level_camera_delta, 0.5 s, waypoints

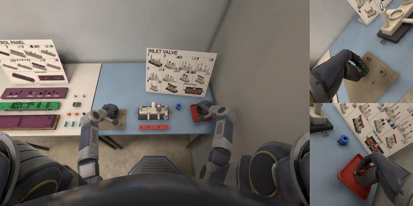R 294 790 352, 3 100 1, -30 0 95, 26, tips 15 26 125, 24 67 126, 7 67 126, -10 39 63, -22 40 57. L -253 788 327, 0 100 0, -28 0 -96, 6, tips 16 -34 124, 24 -55 125, 7 -55 125, -10 -40 65, -21 -40 58. Base. Head 0 62. Camera 817, 0 88 47, 100 0 0

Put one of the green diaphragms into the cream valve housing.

R499466500500500500501t500500500i500500500m500500500r500500502l500500502 L500500500500500500494t500491498i499504499m500505499r500500495l501500496 B500499500 E499500
